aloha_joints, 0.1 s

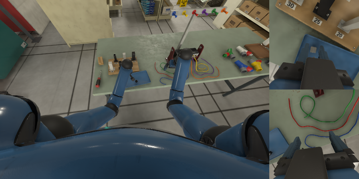R joints 7 28 102 2 -111 -5, 623 -270 119, 34 0 -94, 0 -100 0, 94. L joints -17 22 97 -15 -104 42, 593 117 39, 30 17 -94, 50 -87 0, 34. Torso joints 589. Camera 95 4 697, 48 3 -88, 6 -100 0
[-0.297, 0.383, 1.685, -0.260, -1.813, 0.725, 0.36, 0.114, 0.496, 1.781, 0.038, -1.935, -0.091, 1.00, 0.589]

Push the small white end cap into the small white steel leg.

[-0.297, 0.378, 1.674, -0.259, -1.799, 0.728, 0.36, 0.115, 0.496, 1.781, 0.039, -1.935, -0.091, 1.00, 0.589]
